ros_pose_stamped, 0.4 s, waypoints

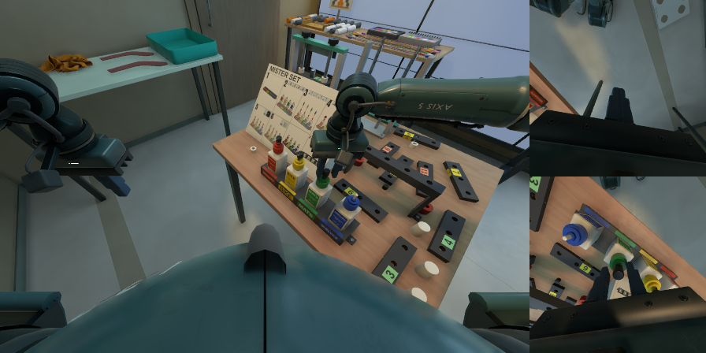R 427 -165 181, 1 -1 -100, 2 100 -1, 30. L 334 303 232, 1 0 -100, 0 100 0, 0. Base. Head 0 50. Camera 106 0 547, 64 0 -77, 0 -100 0
right_pose: {position: {x: 0.4273, y: -0.1647, z: 0.1813}, orientation: {x: 0.010, y: 1.000, z: -0.006, w: 0.003}}
right_gripper: {position: 0.0300}
left_pose: {position: {x: 0.3335, y: 0.3030, z: 0.2318}, orientation: {x: 0.000, y: 1.000, z: 0.002, w: 0.004}}
left_gripper: {position: 0.0000}
base: {forward: 0.0000, left: 0.0000, turn_left: 0.000}
head: {pan: 0.001, tilt: 0.873}

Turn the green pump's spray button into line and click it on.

right_pose: {position: {x: 0.4279, y: -0.1650, z: 0.1824}, orientation: {x: 0.409, y: 0.912, z: -0.004, w: -0.005}}
left_pose: {position: {x: 0.3338, y: 0.3028, z: 0.2318}, orientation: {x: 0.000, y: 1.000, z: 0.002, w: 0.004}}
left_gripper: {position: 0.0002}
base: {forward: -0.0001, left: 0.0000, turn_left: 0.000}
head: {pan: 0.001, tilt: 0.872}
